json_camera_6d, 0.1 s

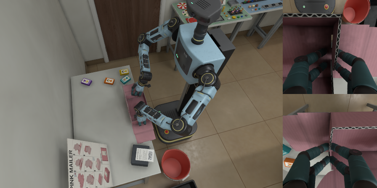R -54 -1 1358, -40 57 72, 25 82 -51, 0, tips 19 -7 128, 19 5 128, -19 4 131, -19 -5 130. L -2 205 1282, 1 53 85, 26 82 -51, 13, tips 19 15 131, 19 -14 131, -19 -14 131, -19 14 131. Base. Camera 2016, -1 -53 -85
{"right": {"position": [-0.054, -0.001, 1.358], "rotation": [0.883, 0.022, 0.468, 0.250, 0.823, -0.511], "gripper": 0.000, "thumb": [0.019, -0.007, 0.128], "index": [0.019, 0.005, 0.128], "middle": [-0.019, 0.004, 0.131], "ring": [-0.019, -0.005, 0.130]}, "left": {"position": [-0.002, 0.205, 1.282], "rotation": [0.966, -0.226, 0.126, 0.259, 0.820, -0.511], "gripper": 0.013, "thumb": [0.019, 0.015, 0.131], "index": [0.019, -0.014, 0.131], "middle": [-0.019, -0.014, 0.131], "ring": [-0.019, 0.014, 0.131]}, "base": [0.000, 0.000, 0.000]}

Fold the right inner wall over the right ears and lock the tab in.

{"right": {"position": [-0.053, 0.001, 1.362], "rotation": [0.885, 0.018, 0.466, 0.252, 0.823, -0.510], "gripper": 0.000, "thumb": [0.018, 0.015, 0.115], "index": [0.020, -0.029, 0.100], "middle": [-0.019, -0.034, 0.097], "ring": [-0.019, 0.034, 0.097]}, "left": {"position": [-0.002, 0.207, 1.287], "rotation": [0.966, -0.227, 0.126, 0.259, 0.822, -0.507], "gripper": 0.006, "thumb": [0.019, 0.011, 0.131], "index": [0.019, -0.010, 0.132], "middle": [-0.019, -0.011, 0.132], "ring": [-0.019, 0.010, 0.131]}, "base": [0.000, 0.000, 0.000]}
